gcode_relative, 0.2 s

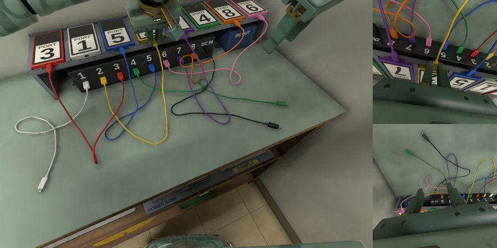R 501 -201 1033, 22 15 -96, -56 83 0, 55. L 659 63 943, 40 15 -90, -35 94 0, 11. Base. Head -3 57. Camera 195 -4 1223, 54 -3 -84, -5 -100 0

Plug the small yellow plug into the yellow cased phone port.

T2 G91 G1 X-3.4 Y-1.3 Z1.1 A-0.8 B1.7 C-0.3 S0.3
